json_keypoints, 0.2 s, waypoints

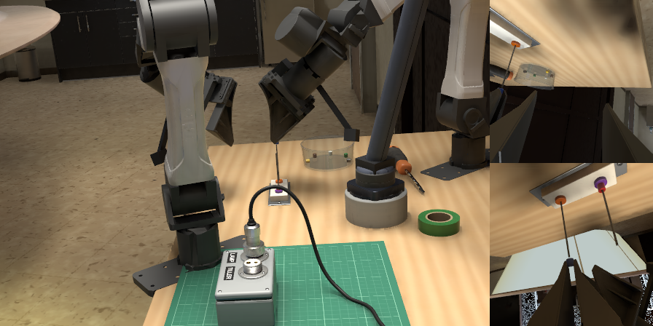R 214 37 953, 60 44 -66, -59 80 0, 7. L 299 122 953, 15 -75 -64, 98 21 -1, 75. Camera -750 705 1301, 81 -50 -32, -55 -83 -9
{"right": {"points": [142.2, -15.9, 1032.5, 222.4, 26.5, 952.8, 206.3, 48.3, 952.8]}, "left": {"points": [281.2, 212.6, 1029.8, 345.9, 132.0, 952.5, 253.0, 112.3, 953.6]}}

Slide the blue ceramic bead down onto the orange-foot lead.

{"right": {"points": [142.3, -14.7, 1029.5, 222.0, 28.7, 950.1, 208.3, 47.6, 950.1]}, "left": {"points": [282.0, 212.3, 1030.1, 346.7, 131.8, 952.8, 253.8, 112.1, 953.8]}}
